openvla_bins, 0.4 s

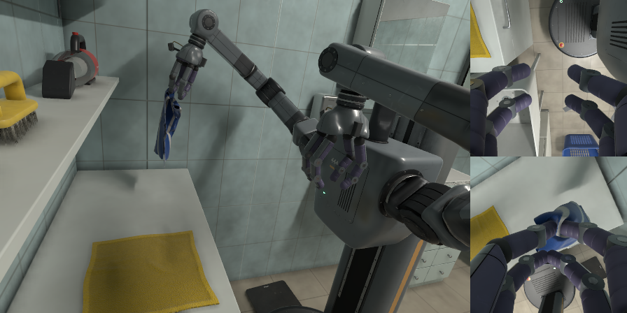R -217 -238 1010, -42 88 22, 9 -20 98, 0, tips 22 3 173, 22 22 174, -22 4 177, -22 -8 177. L 227 54 667, -15 93 34, 96 6 27, 46, tips 22 32 176, 22 -32 176, -22 -32 176, -22 33 176. Camera 1445, 11 -93 -35

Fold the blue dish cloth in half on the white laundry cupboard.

128 128 128 128 128 128 0 128 128 128 128 128 128 128 128 128 128 128 128 128 128 128 128 128 128 78 128 128 128 128 128 128 128 128 128 128 128 128
